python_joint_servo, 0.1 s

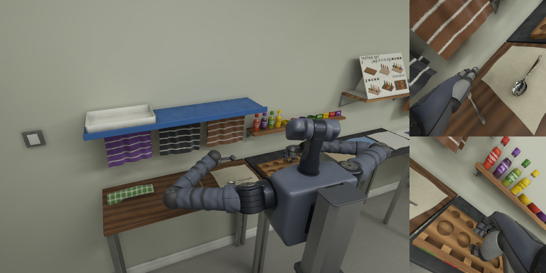R joints 90 73 -96 125 46 -57 62, 528 -284 978, 17 1 -99, 98 6 17, 26, tips 16 27 125, 21 67 126, 5 67 125, -13 68 121, -27 70 109. L joints 63 54 -63 116 48 -70 47, 556 195 962, 8 -2 -100, -97 22 -9, 30, tips 56 -104 74, 27 -143 97, 4 -153 102, -18 -145 97, -40 -123 85. Torso joints 683. Base. Camera -584 600 1816, 85 -26 -45, -30 -95 -1
right.servo_j([1.572, 1.279, -1.682, 2.174, 0.800, -0.991, 1.085])
right.gripper.move(0.026)
right.move_thumb(0.016, 0.027, 0.125)
right.move_index(0.021, 0.067, 0.126)
right.move_middle(0.005, 0.067, 0.125)
right.move_ring(-0.013, 0.068, 0.121)
right.move_little(-0.027, 0.070, 0.109)
left.servo_j([1.091, 0.945, -1.099, 2.026, 0.836, -1.226, 0.816])
left.gripper.move(0.030)
left.move_thumb(0.056, -0.104, 0.074)
left.move_index(0.027, -0.143, 0.097)
left.move_middle(0.004, -0.153, 0.102)
left.move_ring(-0.018, -0.145, 0.097)
left.move_little(-0.040, -0.123, 0.085)
torso.move(0.683)
base.move(0.000, 0.000, 0.000)

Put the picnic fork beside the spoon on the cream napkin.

right.servo_j([1.572, 1.282, -1.681, 2.174, 0.803, -0.989, 1.082])
right.move_thumb(0.015, 0.027, 0.125)
right.move_middle(0.005, 0.068, 0.125)
left.servo_j([1.093, 0.945, -1.099, 2.024, 0.843, -1.223, 0.806])
left.move_index(0.027, -0.143, 0.098)
left.move_ring(-0.017, -0.145, 0.098)
left.move_little(-0.040, -0.122, 0.085)
base.move(0.000, 0.000, 0.024)
